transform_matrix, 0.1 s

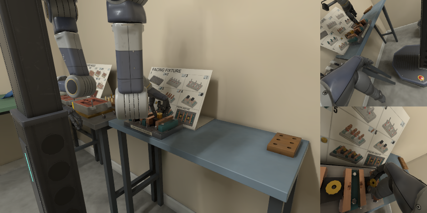R 354 -31 902, 0 0 -100, 85 -53 0, 19, tips 16 30 124, 24 63 124, 6 64 125, -10 43 56, -22 42 51. L 53 322 837, 0 0 -100, -70 71 0, 96, tips 15 12 123, 21 -106 124, 4 -106 125, -13 -107 122, -28 -104 102. Base. Camera -251 -640 1203, 68 67 -30, 69 -72 -4
right matrix: 0.528 0.849 -0.001 0.354 0.849 -0.528 -0.002 -0.031 -0.003 0.000 -1.000 0.902; gripper: 0.019; thumb: 0.016 0.030 0.124; index: 0.024 0.063 0.124; middle: 0.006 0.064 0.125; ring: -0.010 0.043 0.056; little: -0.022 0.042 0.051
left matrix: -0.714 -0.700 0.002 0.053 -0.700 0.714 -0.001 0.322 -0.001 -0.002 -1.000 0.837; gripper: 0.096; thumb: 0.015 0.012 0.123; index: 0.021 -0.106 0.124; middle: 0.004 -0.106 0.125; ring: -0.013 -0.107 0.122; little: -0.028 -0.104 0.102
base: 0.000 0.000 0.000

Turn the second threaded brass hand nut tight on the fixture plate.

right matrix: 0.529 0.849 -0.001 0.354 0.849 -0.529 -0.002 -0.032 -0.003 0.000 -1.000 0.903; gripper: 0.003; thumb: 0.015 0.047 0.119; index: 0.023 0.057 0.123; middle: 0.005 0.056 0.122; little: -0.021 0.042 0.051
left matrix: -0.714 -0.700 0.002 0.053 -0.700 0.714 0.001 0.322 -0.002 -0.001 -1.000 0.837
